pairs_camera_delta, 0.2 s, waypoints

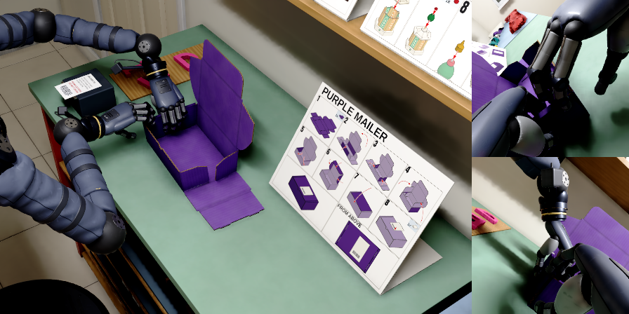R -262 -84 1778, 49 33 81, 63 -78 -6, 50, tips 15 17 125, 21 77 125, 4 87 123, -12 77 122, -27 79 109. L -195 -87 1825, 4 77 63, -46 -55 70, 5, tips 14 -38 123, 20 -58 125, 4 -59 125, -12 -58 121, -28 -59 109. Base. Camera 1182, -1 -75 -67

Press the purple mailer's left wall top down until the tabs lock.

R: position x=+8 y=+20 z=+18 rotation rx=-2.7 ry=-1.6 rz=+2.3 grip=-14 thumb thumb_x=+0 thumb_y=-1 thumb_z=+0 index index_x=+0 index_y=+0 index_z=+1 middle middle_x=+0 middle_y=-14 middle_z=+4 ring ring_x=+0 ring_y=+0 ring_z=+0 little little_x=+0 little_y=+0 little_z=+0 | L: position x=+1 y=+3 z=+4 rotation rx=-0.3 ry=-0.3 rz=+0.5 grip=-5 thumb thumb_x=+3 thumb_y=-8 thumb_z=-3 index index_x=+0 index_y=+10 index_z=-4 middle middle_x=+0 middle_y=+2 middle_z=-1 ring ring_x=+0 ring_y=+2 ring_z=-1 little little_x=+1 little_y=+1 little_z=+0 | base forward=+0 left=+0 turn_left=+0.0
